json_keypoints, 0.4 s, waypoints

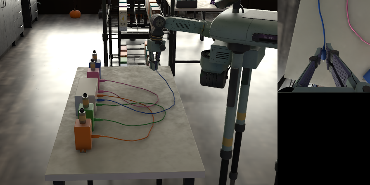R 590 -140 90, 5 3 -100, 62 78 5, 11. Base. Camera -204 1655 793, 41 -82 -40, -90 -44 0
{"arm": {"points": [584.7, -143.5, 209.7, 580.7, -152.3, 89.0, 600.0, -127.8, 90.7]}, "base": [0.0, 0.0, 0.000]}

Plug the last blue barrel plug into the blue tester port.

{"arm": {"points": [680.6, -126.6, 213.9, 684.2, -123.0, 93.6, 687.7, -103.0, 96.0]}, "base": [-0.1, 0.0, 0.000]}
